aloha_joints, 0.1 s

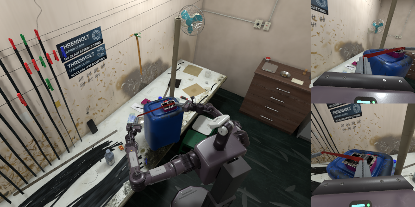R joints 45 36 -33 116 -40 -36 -101, 610 -25 529, 80 56 -22, 56 -82 -10, 2. L joints 19 91 -32 105 12 20 -89, 606 339 509, 82 -57 -2, -56 -82 6, 2. Torso joints 700. Base. Camera -425 662 1706, 65 -31 -69, -42 -91 1
[0.324, 1.595, -0.560, 1.831, 0.202, 0.355, -1.561, 0.01, 0.789, 0.623, -0.573, 2.017, -0.691, -0.621, -1.755, 0.01, 0.700, 0.000, 0.000, 0.000]

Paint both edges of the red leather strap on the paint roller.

[0.336, 1.565, -0.543, 1.885, 0.155, 0.284, -1.589, 0.00, 0.671, 0.728, -0.552, 2.066, -0.482, -0.524, -1.931, 0.00, 0.700, 0.000, 0.000, 0.000]
